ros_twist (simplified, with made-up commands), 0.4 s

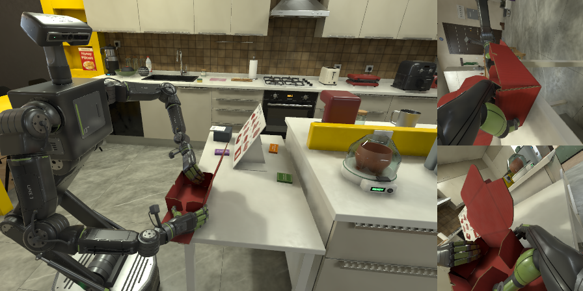R 478 -95 779, -8 97 -23, 100 9 4, 96, tips 15 -9 122, 21 114 118, 4 111 121, -12 119 114, -27 111 97. L 494 113 776, 69 -13 -71, 16 99 -3, 24, tips 14 -27 125, 21 -65 125, 4 -66 125, -12 -66 121, -27 -68 109. Base. Camera 630 -803 1394, -5 90 -43, 100 7 2

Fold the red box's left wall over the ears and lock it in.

right_twist: {linear: {x: -0.018, y: 0.011, z: -0.038}, angular: {x: 0.12, y: 0.16, z: -0.01}}
right_gripper: {position: 0.093}
right_thumb: {thumb_x: 0.000, thumb_y: 0.017, thumb_z: 0.003}
right_index: {index_x: 0.000, index_y: -0.012, index_z: 0.007}
right_middle: {middle_x: 0.000, middle_y: -0.017, middle_z: 0.010}
right_ring: {ring_x: -0.001, ring_y: -0.007, ring_z: 0.003}
right_little: {little_x: 0.000, little_y: -0.012, little_z: 0.009}
left_twist: {linear: {x: -0.010, y: 0.002, z: 0.000}, angular: {x: 0.00, y: 0.00, z: 0.00}}
left_gripper: {position: 0.009}
left_thumb: {thumb_x: 0.001, thumb_y: -0.006, thumb_z: 0.000}
left_index: {index_x: 0.000, index_y: 0.000, index_z: 0.000}
left_middle: {middle_x: 0.000, middle_y: 0.000, middle_z: 0.000}
left_ring: {ring_x: 0.000, ring_y: 0.000, ring_z: 0.000}
left_little: {little_x: 0.000, little_y: 0.000, little_z: 0.000}
cmd_vel: {linear: {x: 0.000, y: 0.000}, angular: {z: 0.000}}
